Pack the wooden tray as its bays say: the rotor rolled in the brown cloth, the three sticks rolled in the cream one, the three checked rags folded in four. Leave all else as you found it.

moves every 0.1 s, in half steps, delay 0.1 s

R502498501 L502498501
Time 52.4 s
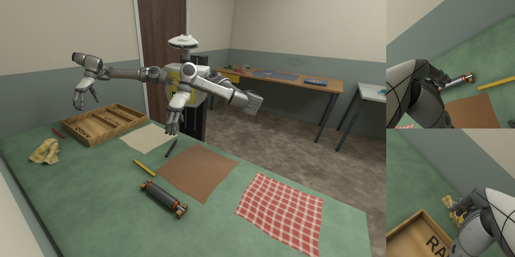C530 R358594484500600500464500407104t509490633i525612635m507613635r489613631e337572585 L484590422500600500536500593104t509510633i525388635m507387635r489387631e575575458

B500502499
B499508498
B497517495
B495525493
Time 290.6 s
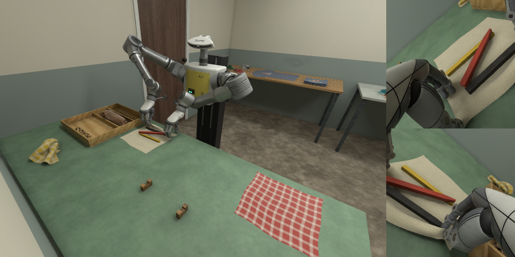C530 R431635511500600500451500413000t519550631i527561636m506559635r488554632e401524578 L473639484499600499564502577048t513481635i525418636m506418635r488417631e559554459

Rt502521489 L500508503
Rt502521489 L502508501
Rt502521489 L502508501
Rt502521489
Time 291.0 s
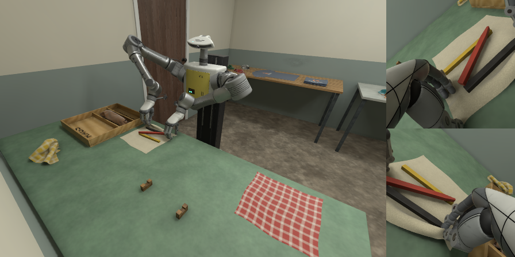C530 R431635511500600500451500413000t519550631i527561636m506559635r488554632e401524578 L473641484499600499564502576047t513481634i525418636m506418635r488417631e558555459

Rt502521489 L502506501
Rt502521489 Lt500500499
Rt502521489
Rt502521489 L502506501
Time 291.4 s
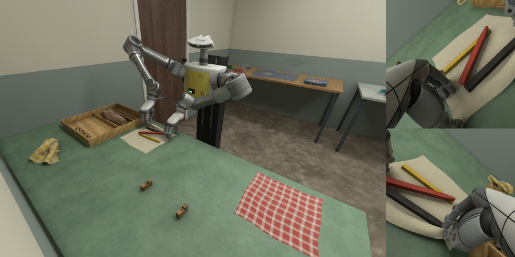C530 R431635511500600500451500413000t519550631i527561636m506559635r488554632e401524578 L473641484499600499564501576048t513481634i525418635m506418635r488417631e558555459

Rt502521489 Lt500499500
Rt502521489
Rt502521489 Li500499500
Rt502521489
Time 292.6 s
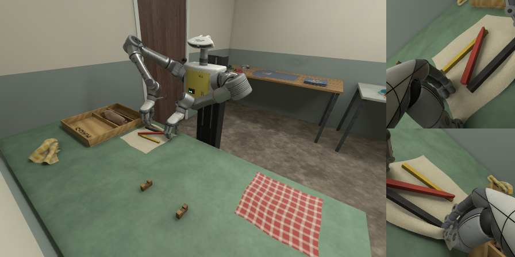C530 R431635511500600500451500413000t519550631i527561636m506559635r488554632e401524578 L473641484499600499564501576048t513481634i525417635m507418636r488417631e558555459

Rt502521489
Rt502521489
Rt502521489 Lm499499500
Rt502521489
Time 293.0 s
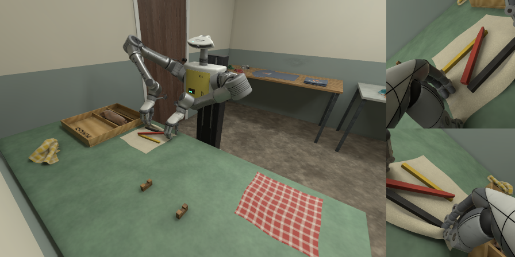C530 R431635511499600500451500413000t519550631i527561636m506559635r488554632e401524578 L473641484499600499564501576048t513481634i525417635m507418635r488417631e558555459

Rt502521489
Rt502521489
Rt502521489
Rt502521489
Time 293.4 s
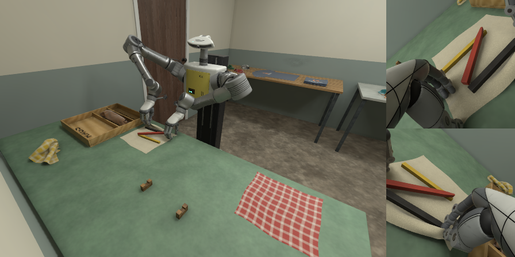C530 R431635511500600500451500413000t519550631i527561636m506559635r488554632e401524578 L473641484499600499564501576048t513481634i525417635m506417635r488417631e558555459

Rt502521489
Rt502521489
Rt502521489 Lt500499499
Rt502521489 Lm501500500
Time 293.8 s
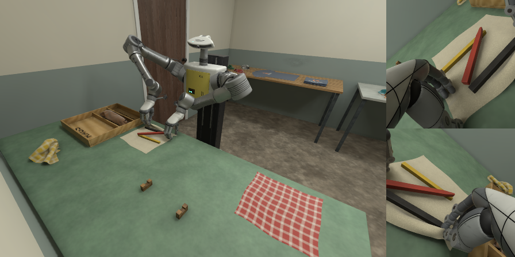C530 R431635511499600500451500413000t519550631i527561636m506559635r488554632e401524578 L473641484499600499565501576048t513481634i525417635m506417635r488417631e558555459

Rt502521489
Rt502521489 Lt500498500
Rt502521489 Lm500500501
Rt502521489
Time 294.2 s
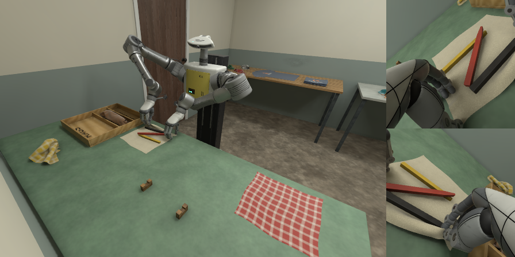C530 R431635511499600500451500413000t519550631i527561636m506559635r488554632e401524578 L473641484499600499564502576048t513481634i525417635m507418635r488417631e558555459

Rt502521489 Li500501500
Rt502521489
Rt502521489
Rt502521489 Lm500501500r500501500
Rt502521489 Lt501496500i500504500m500504500r500504500
Rt502521489 Li500505500m500505500r500505500
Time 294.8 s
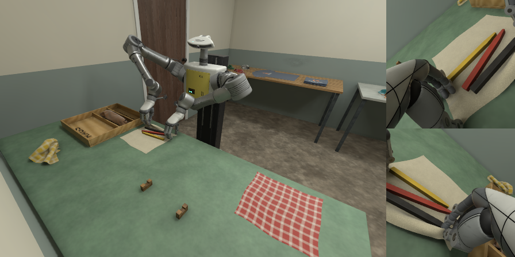C530 R431635511499600500451500413000t519550631i527561636m506559635r488554632e401524578 L473641484499600499564502576047t513481634i525418635m507418635r488417631e558555459

Rt502521489 Li500505500m500505500r500505500
Rt502521489 Lt501496500i500505500m500505500r500505500
Rt502521489 Li500505500m500505500r500505500
Rt502521489 Lt501496500i500505500m500505500r500505500
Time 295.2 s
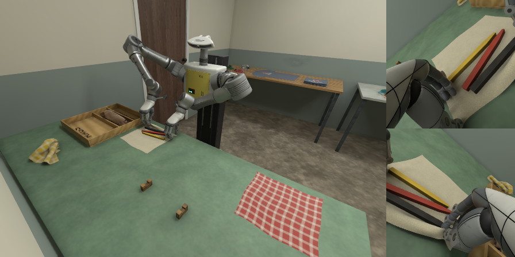C530 R431635511499600500451500413000t519550631i527561636m506559635r488554632e401524578 L473641484499600499564502576041t514480634i525424635m507423635r489424631e558555459

Rt502521489 Lt501495500i500505500m500505500r500505500
Rt502521489 Li500505500m500505500r500505500
Rt502521489 Lt501495500i500506500m500505500r500505500
Rt502521489 Lt501495500i500506500m500505500r500505500
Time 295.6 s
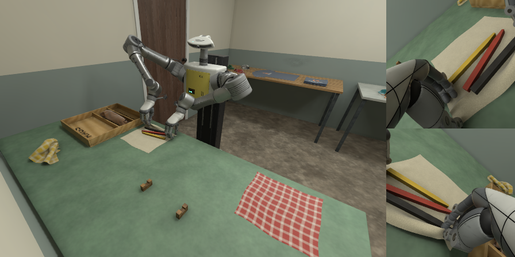C530 R431635511500600500451500413000t519550631i527561636m506559635r488554632e401524578 L473641484499600499564502576033t514478634i525429636m507430635r489430631e558555459

Rt502521489 Lt501495500i500506500m500505500r500505500
Rt502521489 Lt501495500i500507500m500505500r500505500
Rt502521489 Lt501494500i500507499m500505500r500506500
Rt502521489 Lt501495500i499507499m500505500r500506500
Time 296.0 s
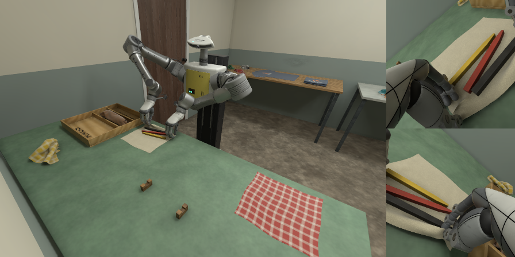C530 R431635511500600500451500413000t519550631i527561636m506559635r488554632e401524578 L472641484499600498564502576022t515474634i525435636m507436635r489437632e558556459

Rt502521489 L503508502501500498500t501494500i499502499m500505500r500506500
Rt502521489 Lt501494500m500505500r500506500
Rt502521489 Lt501494500m500505500r500506500
Rt502521489 Lt501493500m500505500
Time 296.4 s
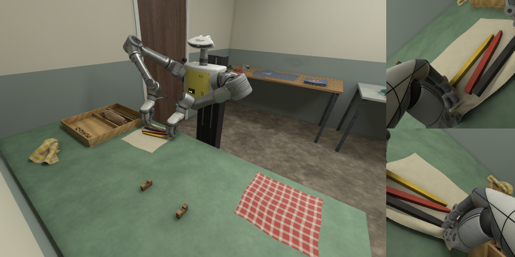C530 R431635511499600500451500413000t519550631i527561636m506559635r488554632e401524578 L473641484499600499565501576013t515470635i525440635m507442635r489444632e558555459

Rt502521489 Lt501492500i500499501m500505500
Rt502521489 Lt502491500m500504500
Rt502521489 L500508500t502489499i500499500
Rt502521489 Lt502488499
